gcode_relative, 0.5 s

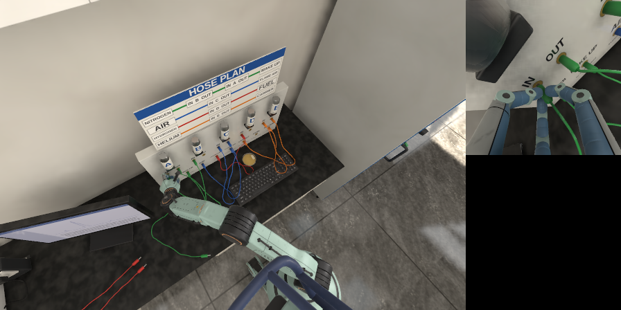R 687 303 167, 78 -11 -62, -63 -19 -75, 8, tips 0 -10 143, 12 5 143, -12 5 144. Base. Camera 168 242 1216, 39 -26 -89, -53 -85 1

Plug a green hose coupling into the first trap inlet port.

G91 G1 X-17.5 Y0.7 Z1.7 A0.0 B0.0 C0.0 S11.5
M100 (thumb) 0.0 -2.5 -1.0
M100 (index) 20.9 5.3 10.8
M100 (middle) -21.3 4.3 11.1
